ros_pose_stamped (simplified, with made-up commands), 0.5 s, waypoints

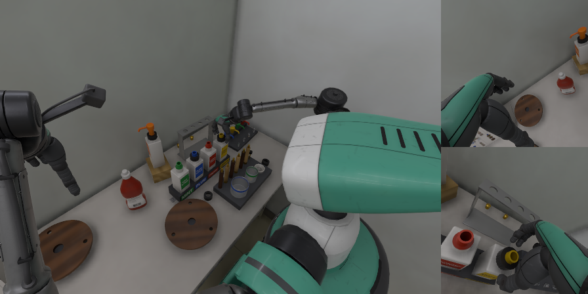R 550 -222 182, 0 0 -100, 99 -15 0, 62, tips 19 3 123, 24 80 125, 7 80 125, -10 40 66, -22 39 60. L 481 352 472, 0 -1 -100, -100 0 0, 96, tips 15 12 123, 21 -106 124, 4 -106 125, -13 -107 122, -28 -104 102. Base. Camera 97 348 800, 45 -57 -69, -74 -67 7
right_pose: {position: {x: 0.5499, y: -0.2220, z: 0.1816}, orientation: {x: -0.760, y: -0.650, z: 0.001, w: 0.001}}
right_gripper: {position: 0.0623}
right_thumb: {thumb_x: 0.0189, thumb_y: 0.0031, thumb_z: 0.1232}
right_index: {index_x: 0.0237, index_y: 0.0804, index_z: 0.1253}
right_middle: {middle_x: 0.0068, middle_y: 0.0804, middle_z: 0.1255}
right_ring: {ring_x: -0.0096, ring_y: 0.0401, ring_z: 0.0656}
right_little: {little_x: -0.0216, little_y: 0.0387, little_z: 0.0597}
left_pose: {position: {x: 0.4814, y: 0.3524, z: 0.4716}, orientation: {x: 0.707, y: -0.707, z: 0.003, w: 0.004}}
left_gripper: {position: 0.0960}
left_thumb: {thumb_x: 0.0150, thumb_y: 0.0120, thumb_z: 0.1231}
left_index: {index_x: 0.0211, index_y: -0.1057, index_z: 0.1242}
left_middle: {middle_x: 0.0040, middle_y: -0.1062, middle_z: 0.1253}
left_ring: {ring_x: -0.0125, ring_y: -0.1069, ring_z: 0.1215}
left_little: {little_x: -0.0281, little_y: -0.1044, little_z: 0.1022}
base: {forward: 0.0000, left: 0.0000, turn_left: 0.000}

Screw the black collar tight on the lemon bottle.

right_pose: {position: {x: 0.5496, y: -0.2227, z: 0.1816}, orientation: {x: -0.757, y: -0.654, z: 0.001, w: 0.001}}
right_gripper: {position: 0.0529}
right_thumb: {thumb_x: 0.0149, thumb_y: 0.0131, thumb_z: 0.1242}
right_index: {index_x: 0.0237, index_y: 0.0806, index_z: 0.1253}
right_middle: {middle_x: 0.0068, middle_y: 0.0805, middle_z: 0.1254}
right_ring: {ring_x: -0.0096, ring_y: 0.0401, ring_z: 0.0657}
right_little: {little_x: -0.0215, little_y: 0.0387, little_z: 0.0598}
left_pose: {position: {x: 0.4815, y: 0.3519, z: 0.4716}, orientation: {x: 0.707, y: -0.707, z: 0.002, w: 0.003}}
base: {forward: 0.0000, left: -0.0002, turn_left: 0.000}
